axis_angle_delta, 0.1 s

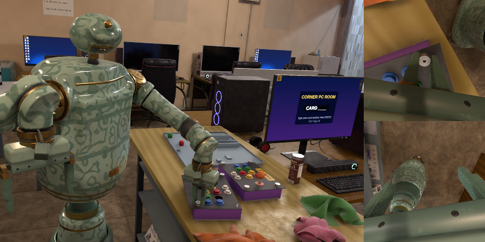R 274 -436 1111, 0 1 -100, -40 -92 -1, 110. L 462 52 908, 0 0 -100, -100 6 0, 18. Base. Camera 765 -868 1463, -37 89 -27, 91 41 7

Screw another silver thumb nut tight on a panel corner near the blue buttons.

right position: 0.0 0.0 0.0
left position: 0.0 0.0 0.1; gripper: 2.8
base: 0.0 0.0 0.0
